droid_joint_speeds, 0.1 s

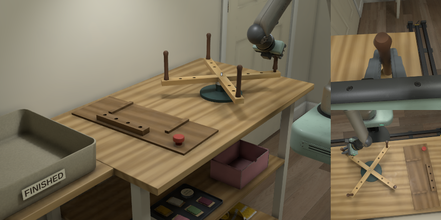R joints 29 18 33 138 101 -68 151, 385 -175 151, 5 -82 -56, -100 -6 0, 15. Torso joints 496. Base. Camera -408 1398 687, 60 -68 -41, -75 -66 -2

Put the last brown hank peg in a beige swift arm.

[0.07, 0.14, 0.08, 0.00, -0.09, -0.06, 0.12, 1.00, 0.000, 0.000, 0.000, 0.00]
